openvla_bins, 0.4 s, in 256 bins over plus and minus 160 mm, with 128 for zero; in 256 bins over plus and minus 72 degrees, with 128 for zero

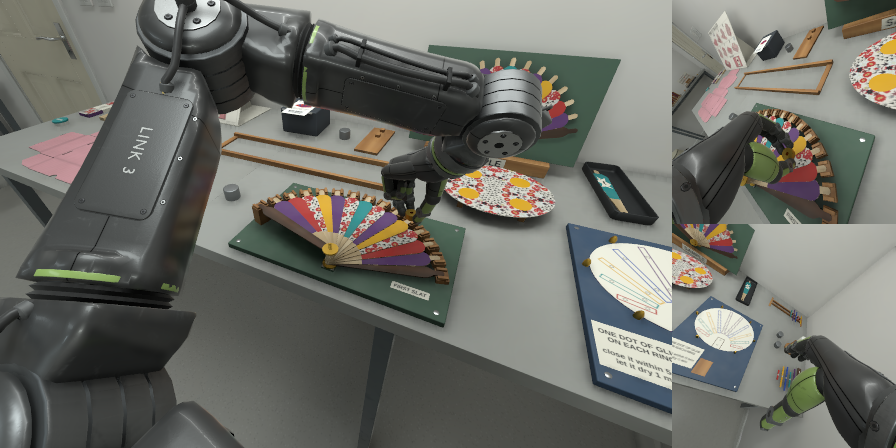R 556 46 83, 0 77 64, 58 -52 63, 96, tips 15 -12 123, 21 106 124, 4 106 125, -13 107 122, -28 104 102. L 125 -20 498, 1 76 65, 49 56 -67, 12, tips 15 -33 124, 25 -61 126, 7 -60 125, -10 -42 56, -22 -42 51. Base. Head 35 40. Camera 1252, 0 -77 -64

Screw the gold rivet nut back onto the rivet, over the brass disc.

128 128 128 128 128 128 255 128 128 128 128 128 128 128 128 128 128 128 128 128 128 128 61 145 110 128 117 120 0 128 128 128 128 128 128 128 128 128 128 128 128 128 128 128 128 128 128 128 128
